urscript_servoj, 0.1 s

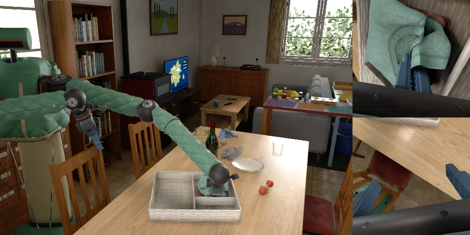R joints 88 -18 -81 74 90 -77 -14, 580 544 344, -10 36 -93, 96 27 0, 108. L joints 71 69 -102 36 84 -100 52, 507 1060 56, -67 5 -74, 74 -7 -67, 4. Torso joints 704. Base. Camera 1749 800 811, -95 6 -30, 6 100 0
servoj([1.5350, -0.3200, -1.4090, 1.2981, 1.5738, -1.3443, -0.2427]) # right
rq_move(5) # right
servoj([1.2461, 1.2077, -1.7824, 0.6326, 1.4705, -1.7430, 0.9041]) # left
rq_move(245) # left
set_torso([0.704])
set_base([0.000, 0.000, 0.0000])

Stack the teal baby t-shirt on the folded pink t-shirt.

servoj([1.5348, -0.3201, -1.4089, 1.2970, 1.5741, -1.3444, -0.2437]) # right
servoj([1.2397, 1.1941, -1.7853, 0.6114, 1.4693, -1.7484, 0.8949]) # left
rq_move(251) # left
set_base([0.000, 0.000, -0.0003])
